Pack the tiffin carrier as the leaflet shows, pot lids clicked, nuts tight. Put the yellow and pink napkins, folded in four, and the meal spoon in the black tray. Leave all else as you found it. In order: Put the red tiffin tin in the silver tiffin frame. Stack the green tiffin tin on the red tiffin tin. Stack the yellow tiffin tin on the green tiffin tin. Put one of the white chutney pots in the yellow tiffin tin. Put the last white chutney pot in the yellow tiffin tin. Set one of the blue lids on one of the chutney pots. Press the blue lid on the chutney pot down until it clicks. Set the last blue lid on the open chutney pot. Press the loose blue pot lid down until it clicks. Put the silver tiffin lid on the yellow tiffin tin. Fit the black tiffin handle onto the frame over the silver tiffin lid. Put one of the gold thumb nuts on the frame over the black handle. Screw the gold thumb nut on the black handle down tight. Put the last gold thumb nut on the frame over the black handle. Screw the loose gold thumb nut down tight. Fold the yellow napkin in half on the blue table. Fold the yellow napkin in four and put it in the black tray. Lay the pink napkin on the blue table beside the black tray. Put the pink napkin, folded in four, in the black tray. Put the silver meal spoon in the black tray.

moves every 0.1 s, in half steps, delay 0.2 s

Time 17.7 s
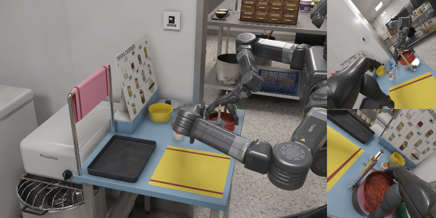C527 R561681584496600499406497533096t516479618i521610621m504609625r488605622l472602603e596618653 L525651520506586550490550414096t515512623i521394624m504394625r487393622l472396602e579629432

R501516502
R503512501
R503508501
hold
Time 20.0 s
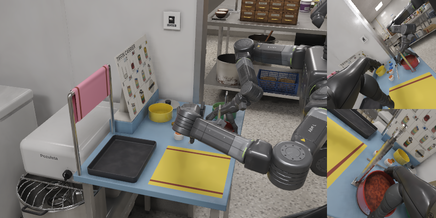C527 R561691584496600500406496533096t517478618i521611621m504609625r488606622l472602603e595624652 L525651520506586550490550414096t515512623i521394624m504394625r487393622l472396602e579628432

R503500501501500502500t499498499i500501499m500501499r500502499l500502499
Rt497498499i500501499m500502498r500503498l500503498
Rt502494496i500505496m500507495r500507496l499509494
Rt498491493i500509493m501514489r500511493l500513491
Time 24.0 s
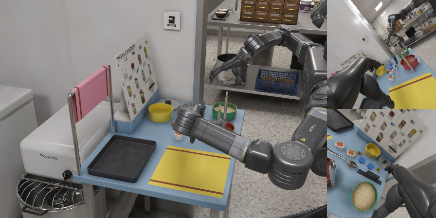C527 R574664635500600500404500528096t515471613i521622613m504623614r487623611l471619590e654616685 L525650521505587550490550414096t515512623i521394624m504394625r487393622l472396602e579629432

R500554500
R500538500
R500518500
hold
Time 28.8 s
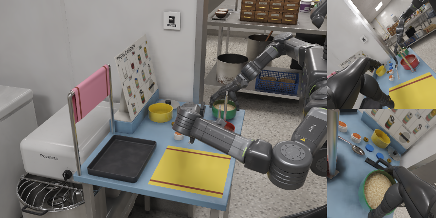C527 R574688635500600499404500528096t516483620i522614619m504612623r487608621l472606601e652624685 L525650521506587550490550414096t515512623i521394624m504394625r487393622l472396602e579629432

R500444500
R500448500t496510502i499487504m501489502r502495501
R502454499
R502464499
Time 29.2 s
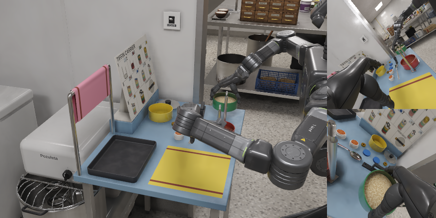C527 R574678635500600500404500528096t516484620i522614619m504612623r487608621l472606601e653620685 L525650521506587550490550414096t515512623i521394624m504394625r487393622l472396602e579629432

R502474499
R500484500t496509502
hold
hold
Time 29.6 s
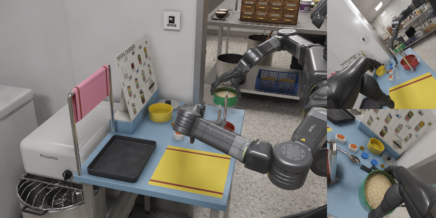C527 R574672635500600500404500528096t515483620i522614619m504612623r487608620l472606601e654619685 L525650521506587550490550414096t515512623i521394624m504394625r487393622l472396602e579629432

hold
hold
R502498499
hold
R502498499
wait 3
R482494492t497509502r502494502e475494497
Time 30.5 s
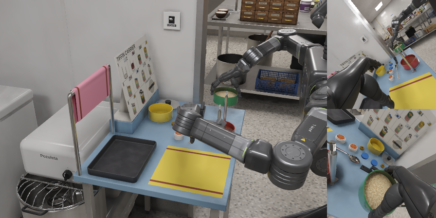C527 R574672635500600500404500528096t515483620i522613619m504612623r487608620l472606601e654619685 L525650521506587550490550414096t515512623i521394624m504394625r487393622l472396602e579629432

R460492486e450492494
R435488479498500501500e428494488
R422488473496500501500t498509502r501493502e420496483
R419486466e416494478
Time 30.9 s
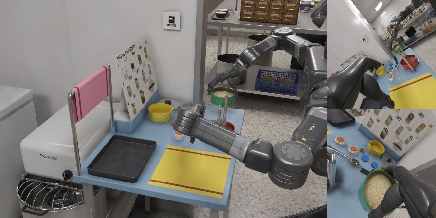C527 R566672633500600499404500528096t515483620i522613619m504612623r488608621l472606602e645618684 L526651521506587550490550414096t515512623i521394624m504394625r487393622l472396602e579629432

R424488461496500501500e419496474
R433490451496502501500e422498471
R442490441e418498462
R455492430499504503500e421498458
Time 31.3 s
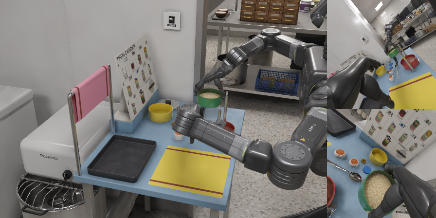C527 R550670624500600496404501528096t515483620i522613619m504612623r488607621l472606602e627617678 L525651521506587550490550414096t515512623i521394624m504394625r487393622l472396602e579629432

R463494424501504502500r502492502e420498450
R467496418501504502500e423500447
R469494418501504502500e428500445
R481496421500504500500e437500445
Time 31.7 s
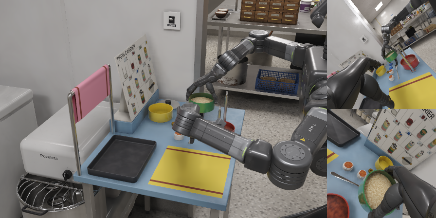C527 R540670608499600496405500531096t516483620i522613619m504612623r488607621l472606602e610617668 L525651521506587550490550414096t515512623i521394624m504394625r487393622l472396602e579628432

R496498431500504500500e448500450
R513498447e467500466
R527498461e481500480
R541496473
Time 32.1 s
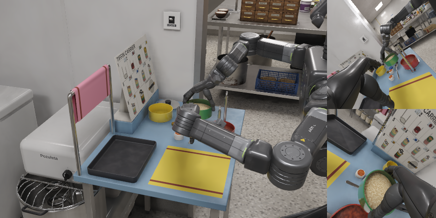C527 R539670593499600497406500533096t516483620i522613619m504612623r488607621l472606602e600617658 L525651520506586550490550414096t515512623i521394624m504394625r487393622l472396602e579629432

R552500479
R555500482
R557502481
R549502483
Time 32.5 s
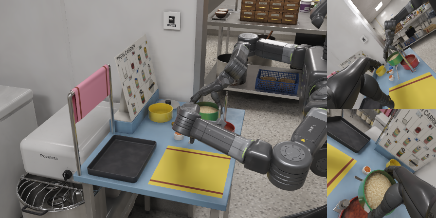C527 R548670588499600496406500533096t516483620i522613619m504612623r488607621l472606602e599617657 L525650521506586550490550414096t515512623i521394624m504394625r487393622l472396602e579629432

R542502485
R535502490
R531504492
R529506493
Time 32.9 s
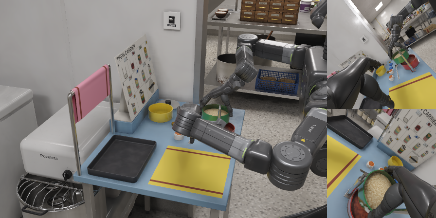C527 R557672585499600496406500533096t516483620i522613619m504612623r488607621l472606602e598618656 L525651520506586550490550414096t515512623i521394624m504394625r487393622l472396602e579629432

R525506492
R517508495
R508510499
R504510500
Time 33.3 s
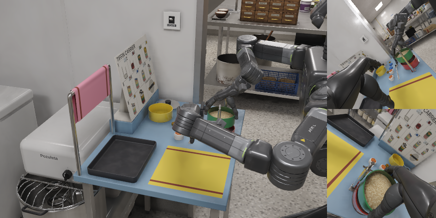C527 R561674583499600496406500533096t516483620i522613619m504612623r488607621l472606602e597620655 L525651520506586550490550414096t515512623i521394624m504394625r487393622l472396602e579629432

R503506501
hold
hold
hold
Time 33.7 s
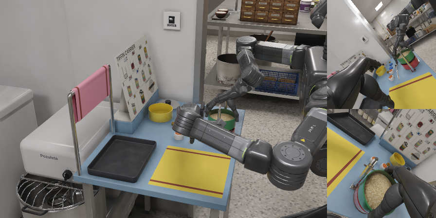C527 R562676583499600496406500533096t516483620i522613619m504612623r488607621l472606602e597621655 L525651520506586550490550414096t515512623i521394624m504394625r487393622l472396602e579629432

hold
hold
R503494503
hold
hold
Rt496510502i499487505r502493502
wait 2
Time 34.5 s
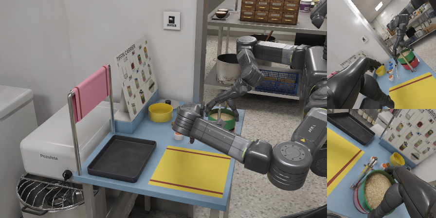C527 R562676583499600496406500533096t516483620i522613619m504612623r488607621l472606602e597621655 L525651520506586550490550414096t515512623i521394624m504394625r487393622l472396602e579629432

R503500501r502494502
R503502501
R503506503
R501508504
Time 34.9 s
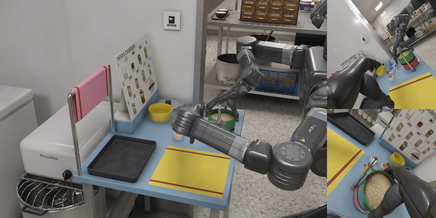C527 R562676583499600496406500533096t516483620i522614620m504611623r488608622l472606602e597621655 L525651520506586550490550414096t515512623i521394624m504394625r487393622l472396602e579629432

R501508502501500502500
R503508501
R504506500
R503504501r501495501
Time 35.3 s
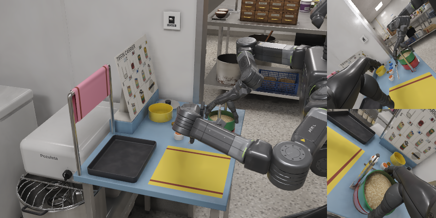C527 R562679584498600497406500533096t516483620i522614620m504611623r488608622l472606602e597623655 L525651520506586550490550414096t515512623i521394624m504394625r487393622l472396602e579629432

R503502501
R503502501
hold
hold
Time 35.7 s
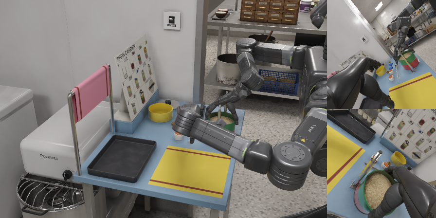C527 R562680584498600497406500533096t515482620i522614619m504612623r488608621l472606602e597623655 L525651520506586550490550414096t515512623i521394624m504394625r487393622l472396602e579629432

R503500501t498505501i499493502m500495501r501497501
Rt500499500i500500501m500499500r500500501
Rt500499499i500501499m500501499r500501499l500501499
Rt500499499i500501499m500502499r500501499l500502499
Rt500499499i500501499m500502499r500502498l500503498
Rt500497498i500502498m500503498r500503498l500503498
Rt504491494i499508493m500509493r500512492l500510492
Rt499492495i499507495m500507494r500512492l500508493
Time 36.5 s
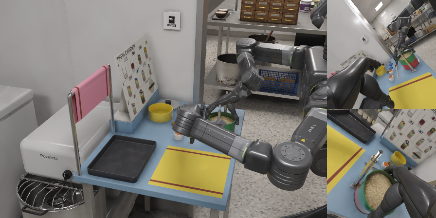C527 R562680584498600497406500533096t516480619i522617618m504614622r488610620l472608600e597623655 L525651520506586550490550414096t515512623i521394624m504394625r487393622l472396602e579629432

Rt495495497i499504498l500507494
Rt497499499i500499501l500504497
hold
hold
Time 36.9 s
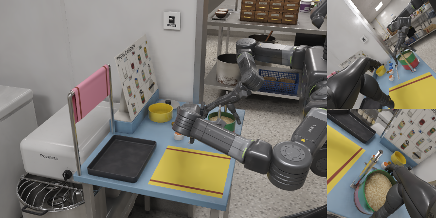C527 R562680584498600497406500533096t514472614i521623613m504622616r487622612l472617592e597623655 L525651520506586550490550414096t515512623i521394624m504394625r487393622l472396602e579629432

R501478502502500499500
R501456502
R503432501
R503418501502500499500
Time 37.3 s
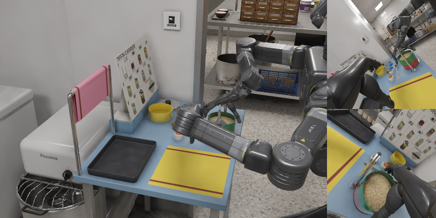C527 R562676584499600498406500533096t515472614i521621614m504622615r487622612l472617592e597621655 L525651521506586550490550414096t515512623i521394624m504394625r487393622l472396602e579629432

R503412501
R503410501502500499500
R501412502502500499500
R498418505e509436496
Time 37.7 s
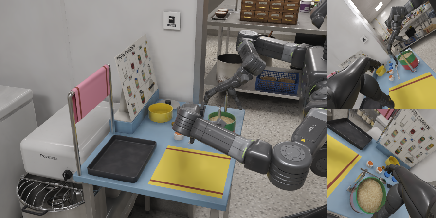C527 R562659584499600499406500533096t515472614i521621614m504622615r487622612l472617592e597610655 L525651520506586550490550414096t515512623i521394624m504394625r487393622l472396602e579629432

R486432512502504499500e514434497
R475448523502510499500e514452503
R458472536501518497500
R445490546500522500500
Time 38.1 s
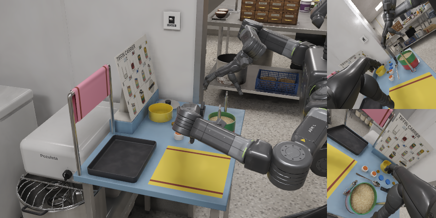C527 R559644586500600500407500536096t515472614i521621614m504622615r487622612l472617592e600598655 L525651520506586550490550414096t515512623i521394624m504394625r487393622l472396602e579629432

R437502553500524500500
R434504555501526502500
R434506555501526502500
R435506554501526502500
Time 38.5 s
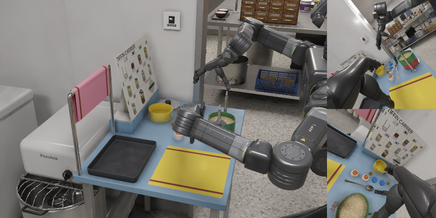C527 R545644596501600500415500552096t515472614i521621614m504622615r487623612l472617592e600599655 L525651521506586550490550414096t515512623i521394624m504394625r487393622l472396602e579628432

R434508556501526502500
R434508555500526500500
R435510554500526500500
R438514551501526502500
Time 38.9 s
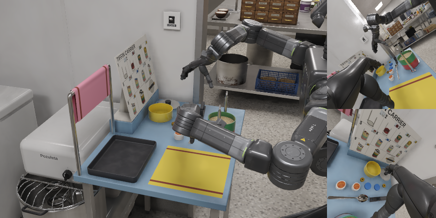C527 R531646607501600500426501567096t515472614i521621614m504622615r487623612l472617592e598601654 L525651520506586550490550414096t515512623i521394624m504394625r487393622l472396602e579628432

R441524547501524502500
R442532545501520502500
R445540541501516502500
R448548538499514503500
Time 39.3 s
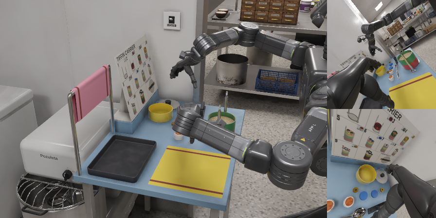C527 R518651617501600500438501579096t515472614i521621614m504622615r487623612l472617592e594604649 L525651520506586550490550414096t515512623i521394624m504394625r487393622l472396602e579628432

R450556537501514502500
R453560534501514502500
R452562532501514502500e476550462
R454562531501512502500
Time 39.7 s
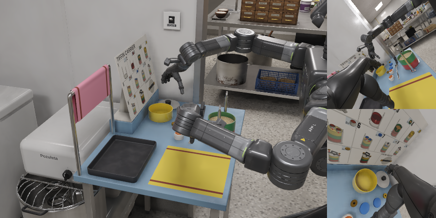C527 R507662625501600500447501585096t515472614i521621614m504622615r487623612l472617592e589611643 L525651521506587550490550414096t515512623i521394624m504394625r487393622l472396602e579628432

R458558530501512502500
R463546526501510502500
R475534519501508502500
R484524513501506502500
